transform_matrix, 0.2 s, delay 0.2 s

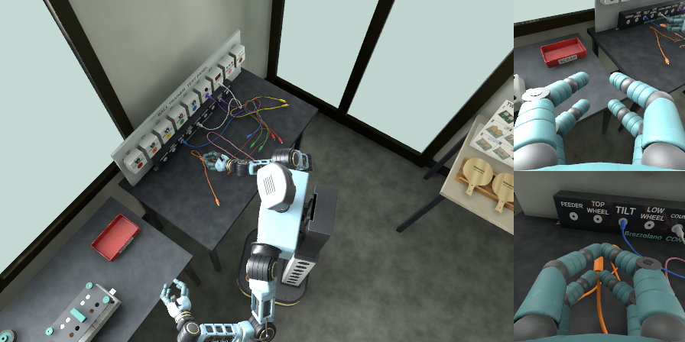R 474 -310 95, 93 -20 -32, -20 -98 4, 0, tips 19 -3 130, 19 7 131, -19 6 131, -19 -10 132. L 402 359 255, 59 -69 -43, -76 -65 0, 22, tips 19 19 131, 19 -19 131, -19 -19 131, -19 19 131. Base. Camera 64 518 1731, 8 -45 -89, -98 -22 3
right matrix: 0.317 -0.199 0.927 0.474 -0.025 -0.979 -0.202 -0.310 0.948 0.041 -0.316 0.095; gripper: 0.000; thumb: 0.019 -0.003 0.130; index: 0.019 0.007 0.131; middle: -0.019 0.006 0.131; ring: -0.019 -0.010 0.132
left matrix: 0.274 -0.762 0.587 0.402 -0.325 -0.648 -0.689 0.359 0.905 -0.001 -0.425 0.255; gripper: 0.022; thumb: 0.019 0.019 0.131; index: 0.019 -0.019 0.131; middle: -0.019 -0.019 0.131; ring: -0.019 0.019 0.131
base: 0.000 0.000 0.000

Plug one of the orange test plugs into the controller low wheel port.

right matrix: 0.237 -0.376 0.896 0.497 -0.098 -0.927 -0.363 -0.393 0.967 -0.002 -0.256 0.094; thumb: 0.019 0.018 0.117; index: 0.019 -0.026 0.108; middle: -0.019 -0.025 0.109; ring: -0.019 0.025 0.108
left matrix: 0.274 -0.762 0.587 0.402 -0.325 -0.647 -0.689 0.359 0.905 -0.002 -0.425 0.254; index: 0.019 -0.020 0.131; ring: -0.019 0.020 0.131
